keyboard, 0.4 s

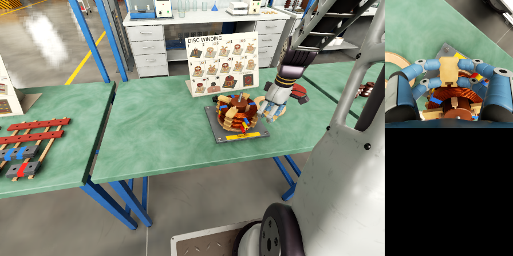R 303 423 470, 0 100 -1, -71 0 -70, 27, tips 19 -21 130, 18 22 129, -18 21 129, -18 -21 129. Base. Camera 1374, 0 72 69, 100 0 0

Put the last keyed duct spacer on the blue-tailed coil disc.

> a40 r16 w31 q8 x15
